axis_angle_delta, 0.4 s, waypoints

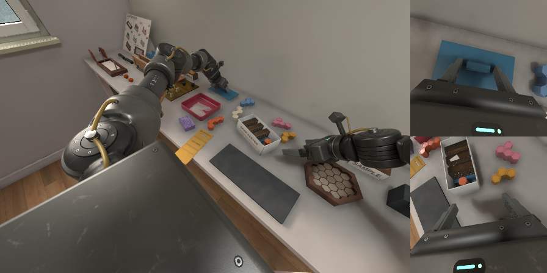R 565 96 100, 19 62 -76, 96 -29 0, 100. L 724 635 28, 62 4 -79, 7 -100 0, 71. Base. Camera 100 61 522, 42 51 -75, 77 -64 0

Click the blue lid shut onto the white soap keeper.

right position: 0.0 0.0 0.0
left position: 0.0 0.0 0.0; gripper: 4.3
